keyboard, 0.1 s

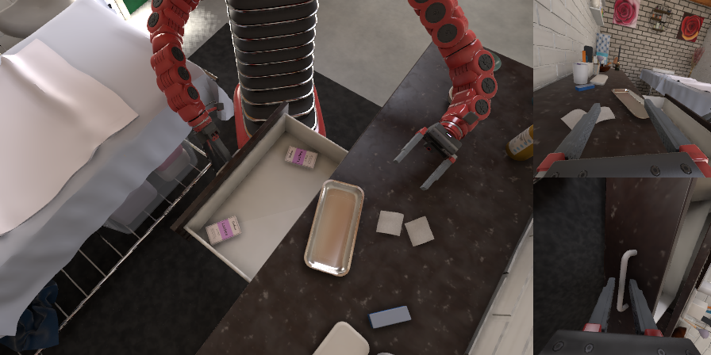R -164 875 434, 48 71 -52, 57 -70 -44, 26. L 324 698 303, -71 7 -70, -69 -25 67, 80. Camera 941, -4 92 39, 100 5 0

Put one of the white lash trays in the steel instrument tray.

R> a4 r4 w4
